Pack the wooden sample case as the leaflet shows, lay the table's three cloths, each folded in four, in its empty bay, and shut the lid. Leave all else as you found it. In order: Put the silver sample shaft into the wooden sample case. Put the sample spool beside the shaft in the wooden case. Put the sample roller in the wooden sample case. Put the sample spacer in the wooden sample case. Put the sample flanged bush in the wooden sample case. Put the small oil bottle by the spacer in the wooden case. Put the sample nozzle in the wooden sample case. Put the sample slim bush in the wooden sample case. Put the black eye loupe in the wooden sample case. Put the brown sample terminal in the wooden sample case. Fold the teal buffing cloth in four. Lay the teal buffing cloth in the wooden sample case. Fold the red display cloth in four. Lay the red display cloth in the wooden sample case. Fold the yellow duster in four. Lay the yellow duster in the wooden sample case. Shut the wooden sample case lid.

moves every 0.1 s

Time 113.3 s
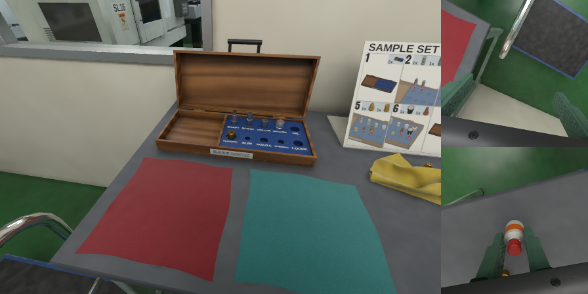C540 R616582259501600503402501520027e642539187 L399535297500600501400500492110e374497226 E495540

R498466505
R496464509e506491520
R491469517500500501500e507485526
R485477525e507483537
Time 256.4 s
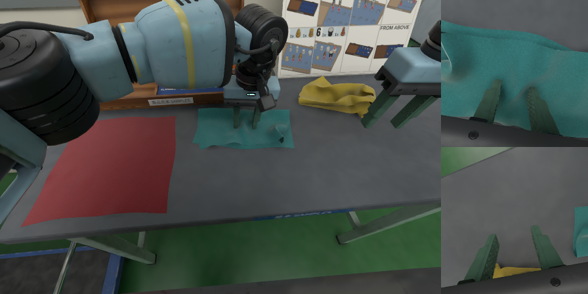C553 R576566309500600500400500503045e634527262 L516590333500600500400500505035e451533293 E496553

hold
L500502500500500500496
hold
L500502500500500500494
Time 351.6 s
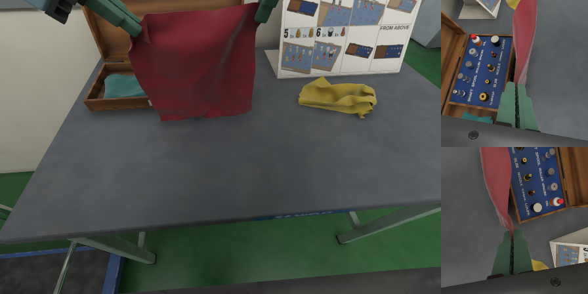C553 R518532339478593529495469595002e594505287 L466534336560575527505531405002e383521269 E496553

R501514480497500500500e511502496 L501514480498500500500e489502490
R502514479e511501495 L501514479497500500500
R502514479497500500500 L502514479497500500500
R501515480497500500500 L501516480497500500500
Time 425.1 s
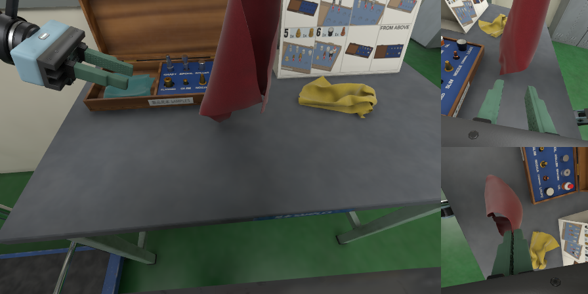C553 R514507327499599515494485599002e571491284 L460549325590542506506500400031e372551260 E496553

hold
hold
hold
hold
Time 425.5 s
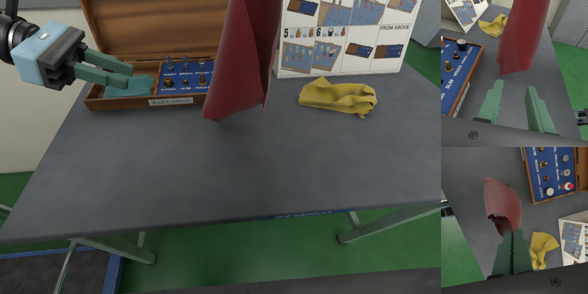C553 R514507327499599515494485599002e571491284 L460549325590542506506500400031e372551260 E496553

hold
hold
hold
hold
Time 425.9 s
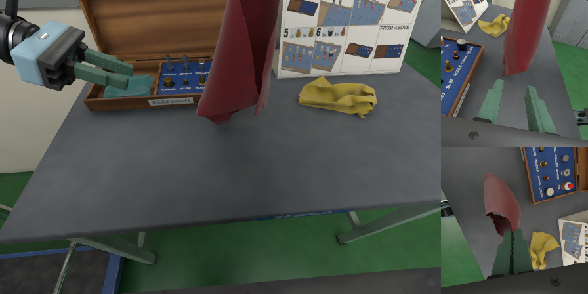C553 R514507327499599515494485599002e571491284 L460549325590542506506500400031e372551260 E496553

hold
hold
hold
hold
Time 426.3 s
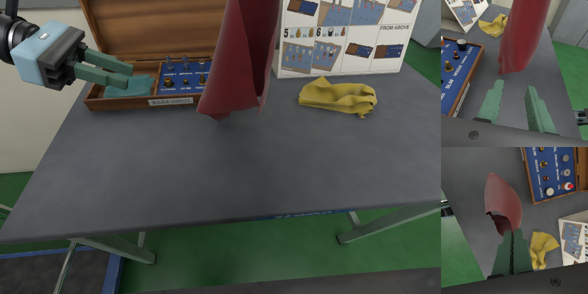C553 R514507327499599515494485599002e571491284 L460549325590542506506500400031e372551260 E496553

hold
hold
hold
hold
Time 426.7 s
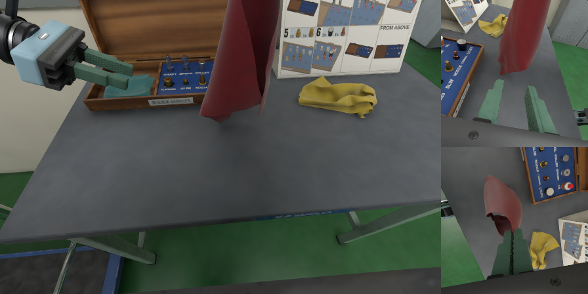C553 R514507327499599515494485599002e571491284 L460549325590542506506500400031e372551260 E496553

hold
hold
hold
hold
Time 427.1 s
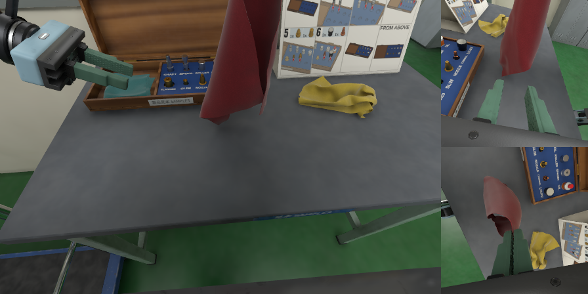C553 R514507327499599515494485599002e571491284 L460549325590542506506500400031e372551260 E496553

hold
hold
hold
hold
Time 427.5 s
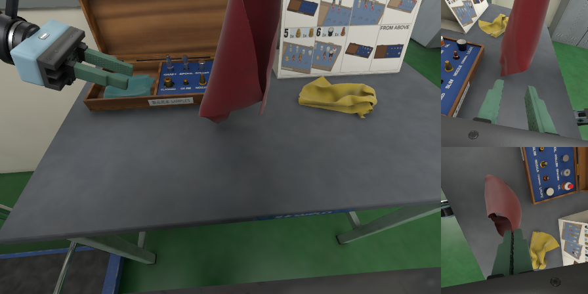C553 R514507327499599515494485599002e571491284 L460549325590542506506500400031e372551260 E496553

hold
hold
hold
hold
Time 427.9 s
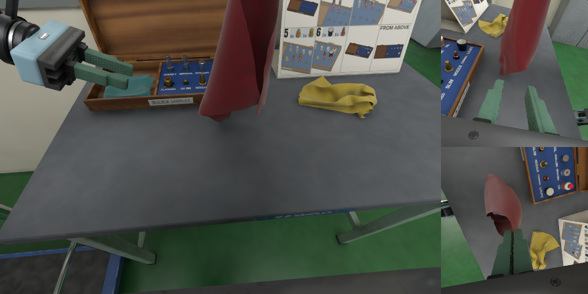C553 R514507327499599515494485599002e571491284 L460549325590542506506500400031e372551260 E496553

hold
hold
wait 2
R500500500499502500500 L501501500
R500500500499504500500 L502501500
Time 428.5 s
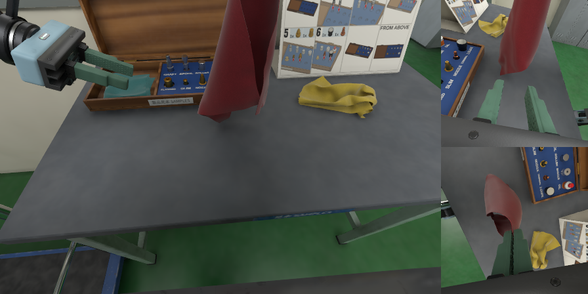C553 R514507327499599514496486599002e570490284 L460550325590542506506500400031e372551260 E496553

R499500500500505500500 L504502499500500499500
R500499499500507500500 L505502498
R500499499500510500500 L507503498500500499500
R500499500500512500500 L508503498500500498500
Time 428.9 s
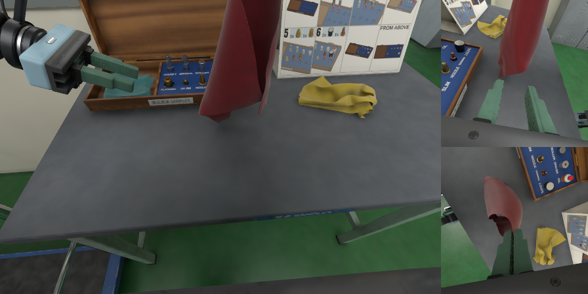C553 R513506327501599514506486599002e569490284 L462550324591541506506500400031e372552260 E496553

R499499500500512500500 L509504498
R499499499500513500500 L509504498500500498500
R499500499500513500500 L509504497
R499500500500513500500 L509503497500500499500
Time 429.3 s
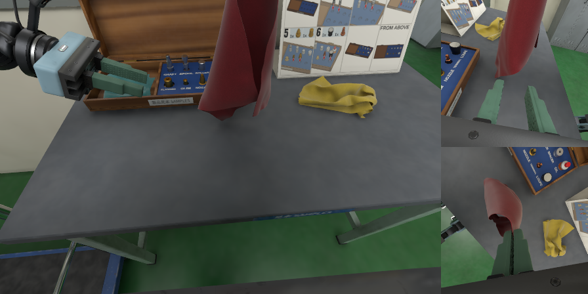C553 R513506327504599514527486595002e568489283 L466552323592539506506500400031e373554261 E496553

R499499500500513500500 L510503497500500498500
R500499499500513500500 L510504498
R500499499500513500500 L509504498500500498500
R499499499500513500500 L509504497
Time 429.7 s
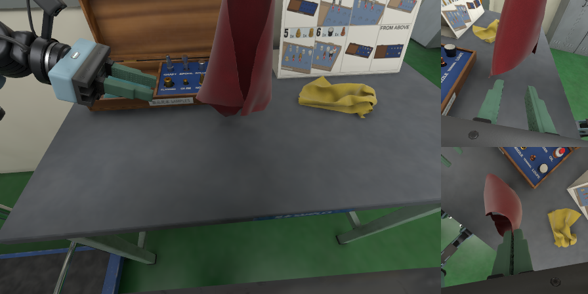C553 R513506326506599512545486588002e566488283 L471554322593536505506500400031e374556261 E496553

R499499499500513500500 L509504497500500498500
R499499500500513500500 L509504498
R500499500500513500500 L509504498501500499500
R499499499500513500500e496495495 L509503498501500498500
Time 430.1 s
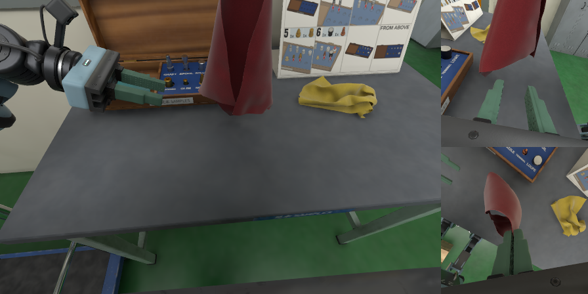C553 R513505326508599511561486578002e564488282 L475556321594534506506501400031e375557262 E496553

R499499499500514500500 L509503497500500498500
R499499499500514500500 L509503497500500498500
R499500499500513500500 L509504497
R500499500501513500500e496495495 L510504498500500499500
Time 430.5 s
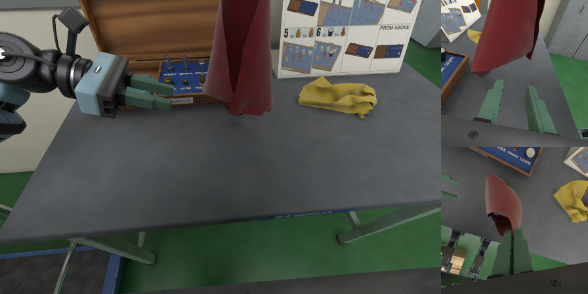C553 R512505326510599509574486566002e562486281 L478557320595532506506500400031e376559262 E496553

R500499500500513500500 L510504498500500498500e502501502
R499499499500513500500 L509504497500500498500
R498501499500512500500 L508503498
R499501500501508501500 L509504498500500498500
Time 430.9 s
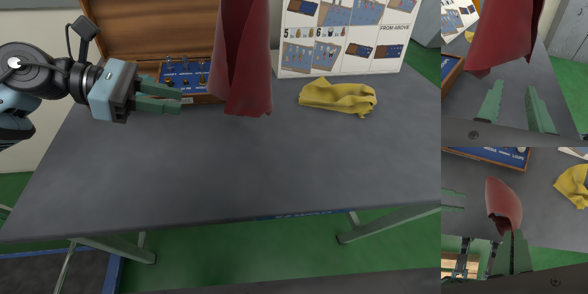C553 R512505326512599507586486550002e560485280 L482559319595530506506500400031e377560263 E496553

R500501500501508501500 L510504497
R500501500500510501500 L509504497500500499500
R499501499500507500500 L509504497500500499500
R499501500500503500500 L508504498500500498500
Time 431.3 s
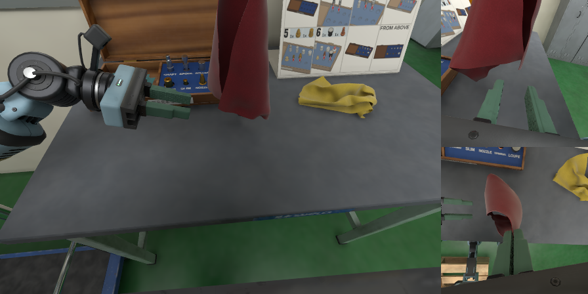C553 R511506325512599506590487541002e559485280 L487561318596528505506500400031e378562264 E496553

R500500500 L505502499
hold
hold
hold
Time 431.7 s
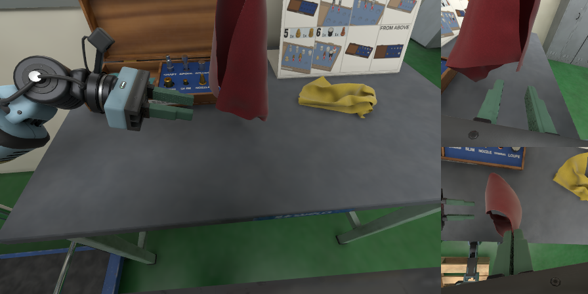C553 R512506326511599506591487540002e559485280 L487561318596527506506500400031e379563264 E496553

hold
hold
hold
hold
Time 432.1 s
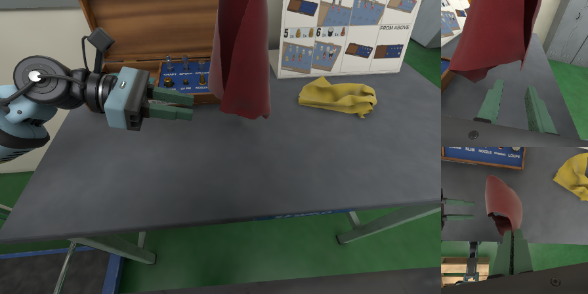C553 R512506326511599506591487540002e559485280 L487561318596527506506500400031e379563264 E496553

hold
hold
hold
hold
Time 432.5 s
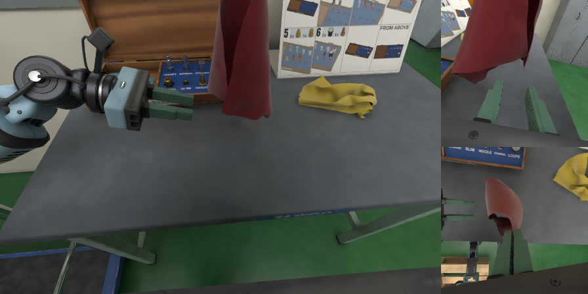C553 R512506326511599506591487540002e559485280 L487561318596527506506500400031e379563264 E496553

hold
hold
hold
hold
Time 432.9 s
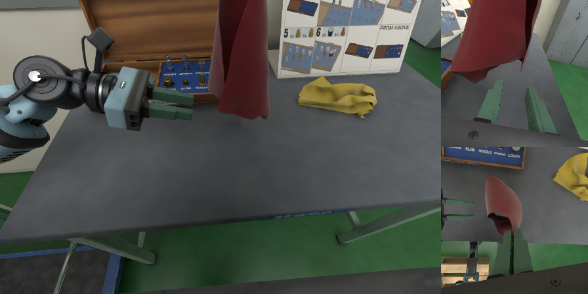C553 R512506326511599506591487540002e559485280 L487561318596527506506500400031e379563264 E496553

hold
hold
hold
hold
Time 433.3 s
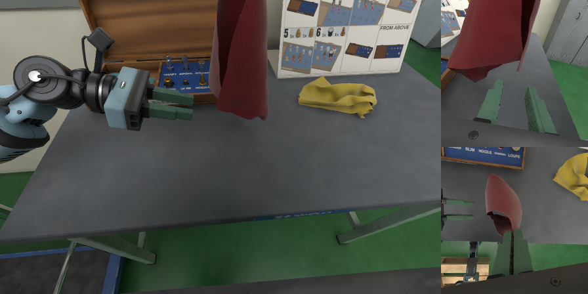C553 R512506326511599506591487540002e559485280 L487561318596527506506500400031e379563264 E496553

hold
hold
hold
hold
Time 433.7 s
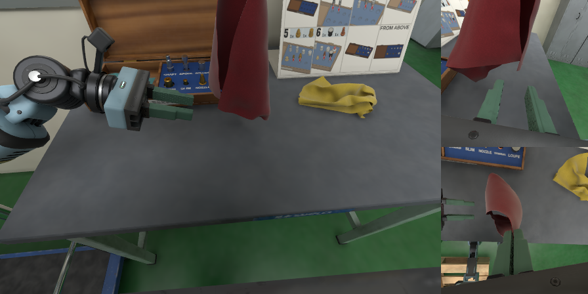C553 R512506326511599506591487540002e559485280 L487561318596527506506500400031e379563264 E496553

hold
hold
hold
hold
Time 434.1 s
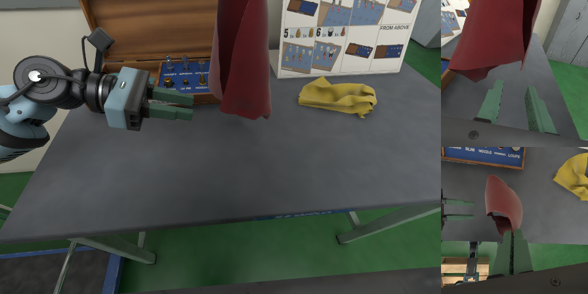C553 R512506326511599506591487540002e559485280 L487561318596527506506500400031e379563264 E496553

L501500500
L506501500
L512501500500500500496
L521502500
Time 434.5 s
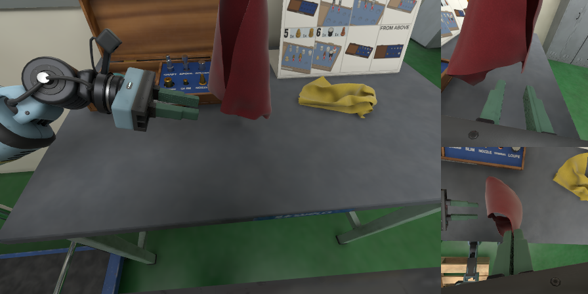C553 R512506326511599506591487540002e559485280 L491561318596527506506500400027e380563266 E496553

L528502500
L531503500
L530503501500500499497
L524502500
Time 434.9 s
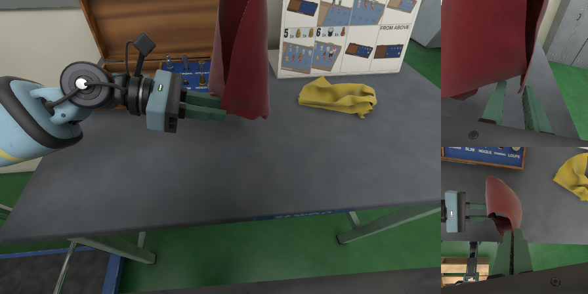C553 R512506326511599506591487540002e559485280 L502562318596526505505500400024e387563272 E496553

L516502500
L508501500
hold
hold
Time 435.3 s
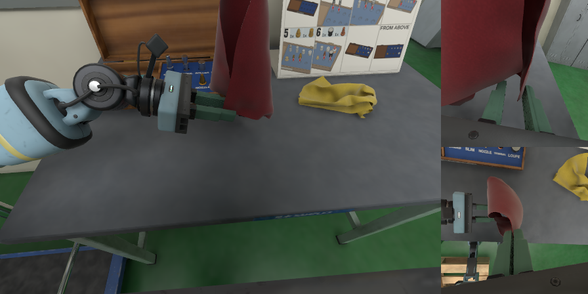C553 R512506326511599506591487540002e559485280 L507563318596526505505500400024e390563275 E496553

L500500500
hold
hold
L500500500500500500476
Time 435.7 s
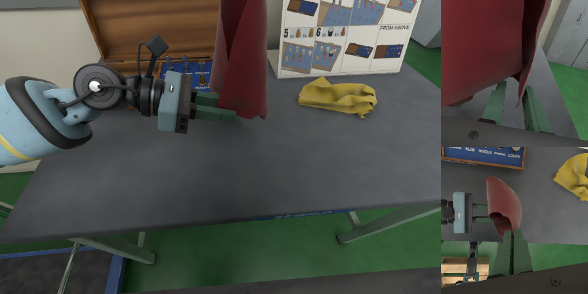C553 R512506326511599506591487540002e559485280 L507563318596526505506500400024e390563275 E496553

hold
hold
hold
hold
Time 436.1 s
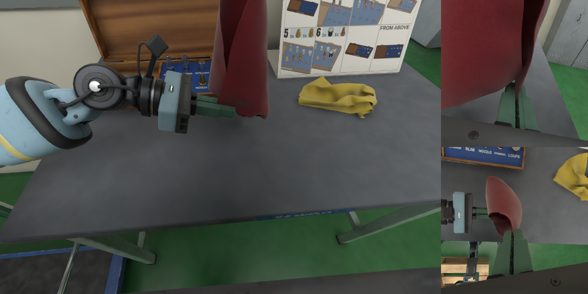C553 R512506326511599506591487540002e559485280 L507563318596526505506500400002e390563275 E496553

hold
hold
hold
hold
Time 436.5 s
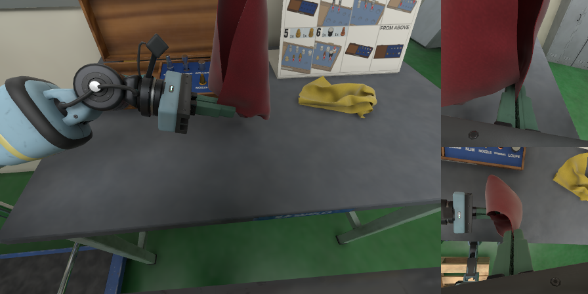C553 R512506326511599506591487540002e559485280 L507563318596526505506500400002e390563275 E496553

hold
hold
hold
hold
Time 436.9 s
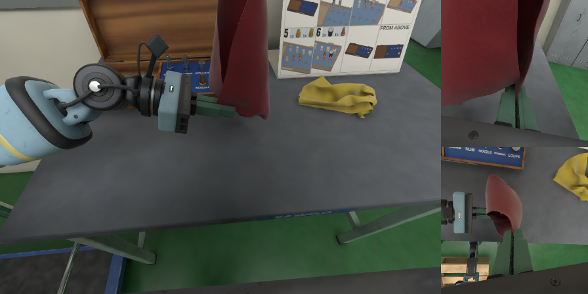C553 R512506326511599506591487540002e559485280 L507563318596526505506500400002e390563275 E496553

hold
hold
hold
hold
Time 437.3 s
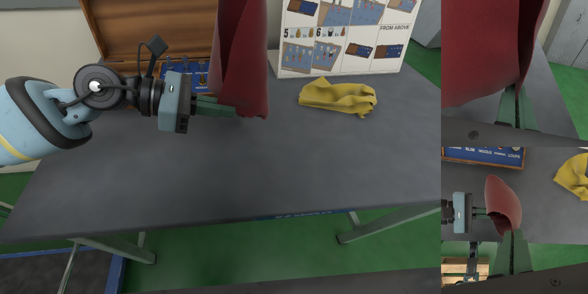C553 R512506326511599506591487540002e559485280 L507563318596526505506500400002e390563275 E496553

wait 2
R500500500500502500500 L498499500500500501500
R501501501500504501500 L497498501500499502500
R502501501500506502500 L496496501501499503500
R504502501500508502500 L494495501501500505500
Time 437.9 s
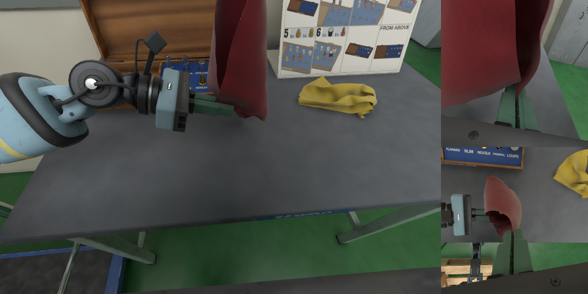C553 R512506326510599506593488536002e560485280 L506562318596528507507501400002e389561275 E496553

R504502502500510503500 L492493502500500506500
R504502502499512504500 L491491503501500507500
R505503502499514504500 L490491503501500508500e495478501
R506503503500515504500 L489491503501500508500
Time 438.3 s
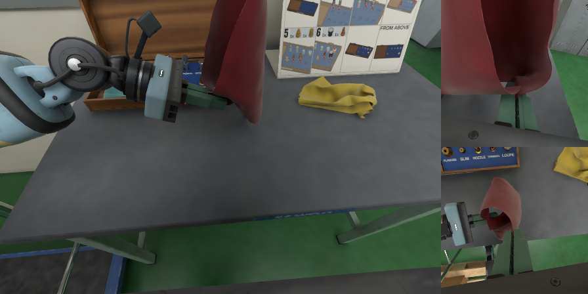C553 R514507327506600503598493519002e563486280 L502558319592538507506502400002e388554275 E496553

R506503503500515504500 L489490503501499508500
R505503502499515504500 L489491502501499508500
R505503502499514504500 L489491502501500509500
R505503502499514504500e509498498 L489491503501500509500
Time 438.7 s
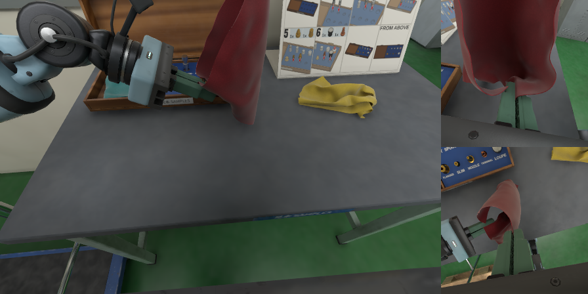C553 R516508328501600502600499497002e568486281 L497554320587548508507505400002e386546275 E496553

R506502503500515504500 L490490503501500508500
R505502503500515504500 L489490502501500508500
R505503502500514504500 L489490502501500508500
R505503502499514504500 L489491503501499508500
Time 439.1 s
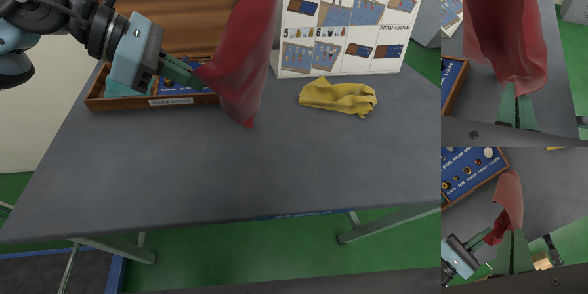C553 R518509329496600502598504478002e572486280 L493550321581557509506507400002e386539276 E496553

R506502502499515504500 L490491503501499508500
R505503503500515504500 L490491503502500509500
R505503503500514504500 L491490503502500509500
R505503503499514504500 L491490504501499508500
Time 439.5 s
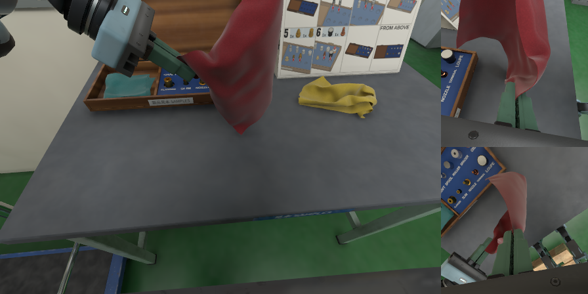C553 R521511330490599503589510455002e577486280 L488546323573568511506510401002e387533276 E496553

R505504503498514505500e513506502 L491490504501499508500
R505505503498514506500e516511505 L492490504501499509500
R505505503498514507500e517514507 L493490505501499509500
R505505503498513507500e516514506 L494490505501499509500
